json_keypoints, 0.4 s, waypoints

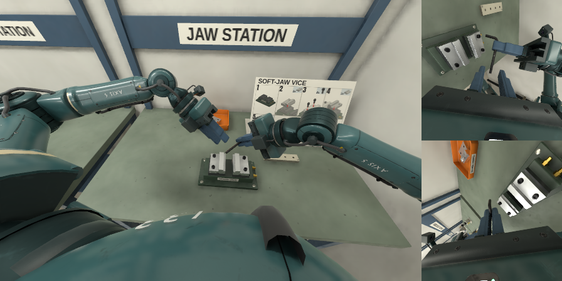R 433 44 191, 25 67 -70, -35 -61 -71, 5. L 388 103 226, 3 -72 -69, -26 -67 69, 30. Base. Head 20 46. Camera 105 28 520, 65 24 -72, 35 -94 0
{"right": {"points": [403.1, -37.0, 274.1, 437.7, 51.1, 199.4, 429.0, 36.1, 181.7]}, "left": {"points": [385.4, 189.2, 308.8, 382.0, 85.8, 243.1, 394.8, 119.5, 208.4]}, "base": [0.0, 0.0, 0.000], "head": [0.353, 0.803]}

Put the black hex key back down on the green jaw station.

{"right": {"points": [403.0, -37.0, 274.2, 436.8, 49.7, 197.8, 429.8, 37.5, 183.5]}, "left": {"points": [393.4, 158.4, 284.4, 391.4, 54.7, 219.1, 404.4, 88.4, 184.4]}}
